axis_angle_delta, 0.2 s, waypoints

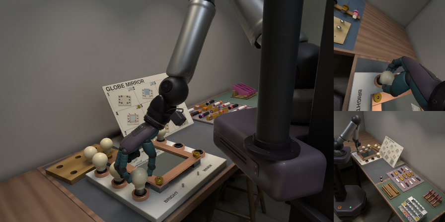R 170 367 93, 0 0 -100, -8 100 0, 39, tips 15 19 124, 24 73 125, 6 74 125, -10 43 56, -22 42 51. Base. Camera -377 409 436, 93 -22 -31, -25 -97 -6

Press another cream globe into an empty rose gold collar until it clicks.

position: 0.0 0.0 -0.5; gripper: 2.3; thumb: 0.5 4.2 -1.6; index: -0.3 -2.2 -0.6; middle: -0.1 -2.1 -0.7; ring: 0.0 0.0 0.1; little: 0.0 0.0 0.0
base: 0.0 0.0 0.0
